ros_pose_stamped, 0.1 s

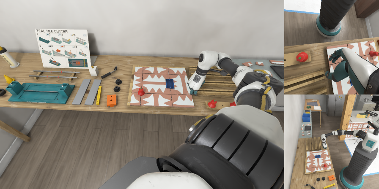R 247 -678 95, 0 -49 -87, -6 87 -49, 40, tips 15 19 124, 24 74 125, 7 74 126, -10 40 66, -21 39 59. Base. Head -40 50. Camera 49 -57 706, 49 -41 -77, -64 -77 0
pose: {position: {x: 0.2465, y: -0.6781, z: 0.0946}, orientation: {x: 0.030, y: -0.967, z: 0.253, w: 0.009}}
gripper: {position: 0.0399}
thumb: {thumb_x: 0.0152, thumb_y: 0.0194, thumb_z: 0.1243}
index: {index_x: 0.0241, index_y: 0.0741, index_z: 0.1251}
middle: {middle_x: 0.0066, middle_y: 0.0745, middle_z: 0.1255}
ring: {ring_x: -0.0098, ring_y: 0.0403, ring_z: 0.0659}
little: {little_x: -0.0213, little_y: 0.0393, little_z: 0.0593}
base: {forward: 0.0000, left: 0.0000, turn_left: 0.000}
head: {pan: -0.699, tilt: 0.871}

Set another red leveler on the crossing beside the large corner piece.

pose: {position: {x: 0.2055, y: -0.7043, z: 0.0964}, orientation: {x: 0.258, y: -0.940, z: 0.221, w: -0.014}}
gripper: {position: 0.0397}
thumb: {thumb_x: 0.0154, thumb_y: 0.0197, thumb_z: 0.1246}
index: {index_x: 0.0237, index_y: 0.0744, index_z: 0.1256}
middle: {middle_x: 0.0066, middle_y: 0.0748, middle_z: 0.1258}
ring: {ring_x: -0.0098, ring_y: 0.0403, ring_z: 0.0660}
little: {little_x: -0.0211, little_y: 0.0393, little_z: 0.0594}
